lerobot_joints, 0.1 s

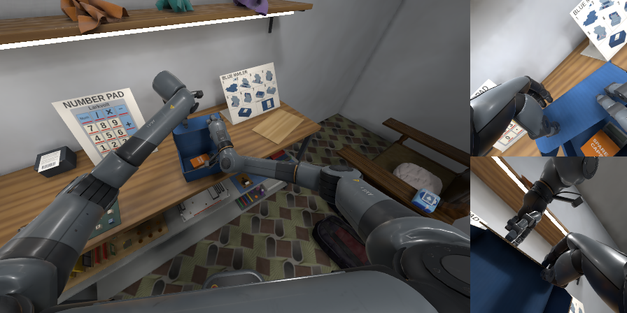R joints 50 29 -75 70 -74 -55 137, 694 46 1087, 91 27 -32, 30 9 95, 3, tips 17 36 124, 24 54 125, 6 56 125, -14 43 57. L joints 52 30 -36 84 25 -89 56, 706 156 1100, -3 0 -100, -96 -29 3, 42, tips 17 -17 124, 26 -76 125, 6 -76 125, -13 -40 67. Torso joints 766. Base. Head -6 49. Camera 125 -8 1517, 65 -6 -76, -10 -100 0
{"right_j1.pos": 50.2, "right_j2.pos": 28.9, "right_j3.pos": -75.4, "right_j4.pos": 70.0, "right_j5.pos": -73.7, "right_j6.pos": -54.6, "right_j7.pos": 137.2, "right_grip.pos": 3, "right_thumb_x.pos": 17.1, "right_thumb_y.pos": 35.5, "right_thumb_z.pos": 123.5, "right_index_x.pos": 24.1, "right_index_y.pos": 54.5, "right_index_z.pos": 125.3, "right_middle_x.pos": 5.6, "right_middle_y.pos": 55.7, "right_middle_z.pos": 124.5, "right_ring_x.pos": -13.5, "right_ring_y.pos": 42.6, "right_ring_z.pos": 56.5, "left_j1.pos": 51.9, "left_j2.pos": 30.1, "left_j3.pos": -36.2, "left_j4.pos": 84.0, "left_j5.pos": 24.8, "left_j6.pos": -89.1, "left_j7.pos": 56.4, "left_grip.pos": 44, "left_thumb_x.pos": 16.8, "left_thumb_y.pos": -17.3, "left_thumb_z.pos": 123.5, "left_index_x.pos": 26.1, "left_index_y.pos": -75.6, "left_index_z.pos": 124.7, "left_middle_x.pos": 5.6, "left_middle_y.pos": -75.8, "left_middle_z.pos": 124.6, "left_ring_x.pos": -13.1, "left_ring_y.pos": -40.3, "left_ring_z.pos": 66.8, "t1.pos": 765.7, "forward.pos": 0.0, "left.pos": 0.0, "turn_left.pos": 0.0, "pan.pos": -5.7, "tilt.pos": 49.4}

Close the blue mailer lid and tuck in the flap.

{"right_j1.pos": 50.2, "right_j2.pos": 28.7, "right_j3.pos": -75.5, "right_j4.pos": 69.3, "right_j5.pos": -72.9, "right_j6.pos": -53.5, "right_j7.pos": 137.2, "right_grip.pos": 0, "right_thumb_x.pos": 18.1, "right_thumb_y.pos": 47.4, "right_thumb_z.pos": 119.6, "right_index_x.pos": 23.0, "right_index_y.pos": 44.4, "right_index_z.pos": 121.4, "right_middle_x.pos": 5.6, "right_middle_y.pos": 47.7, "right_middle_z.pos": 121.5, "right_ring_x.pos": -13.4, "right_ring_y.pos": 42.3, "right_ring_z.pos": 56.3, "left_j1.pos": 52.2, "left_j2.pos": 29.9, "left_j3.pos": -36.3, "left_j4.pos": 83.0, "left_j5.pos": 24.9, "left_j6.pos": -88.7, "left_j7.pos": 56.2, "left_grip.pos": 43, "left_thumb_x.pos": 16.5, "left_thumb_y.pos": -18.3, "left_thumb_z.pos": 123.6, "left_index_x.pos": 26.2, "left_index_y.pos": -75.2, "left_index_z.pos": 124.7, "left_middle_x.pos": 5.6, "left_middle_y.pos": -75.5, "left_middle_z.pos": 124.7, "left_ring_x.pos": -13.1, "left_ring_y.pos": -40.4, "left_ring_z.pos": 67.5, "t1.pos": 765.3, "forward.pos": 0.0, "left.pos": 0.0, "turn_left.pos": 0.0, "pan.pos": -5.9, "tilt.pos": 49.4}
